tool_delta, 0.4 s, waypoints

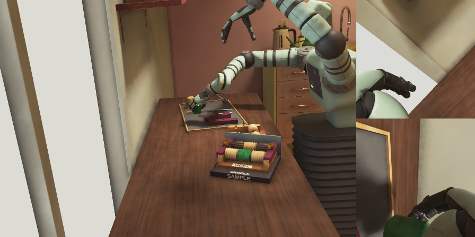R 51 548 1813, -21 76 61, -95 -2 -31, 36, tips 13 14 104, 20 63 105, 6 63 105. L 198 162 1325, 0 100 0, 100 0 -5, 81, tips 13 10 103, 18 -89 104, 3 -90 105. Base. Camera 625, -3 31 95, 100 8 0

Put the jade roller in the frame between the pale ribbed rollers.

R562466426501545513485t501516497i499491498m500493498 L499500500500500500500 B500500500
